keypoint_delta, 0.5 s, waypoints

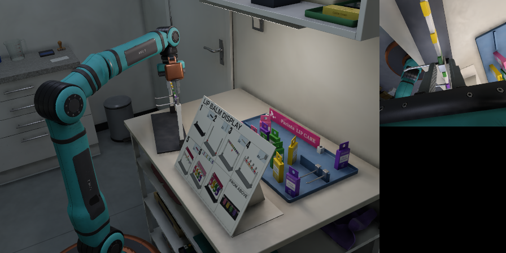R -115 599 1384, 3 98 -17, 99 0 17, 25. Base. Camera 809, -4 49 87, 100 8 0

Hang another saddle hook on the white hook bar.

R512479498501501500501500500 B500500500
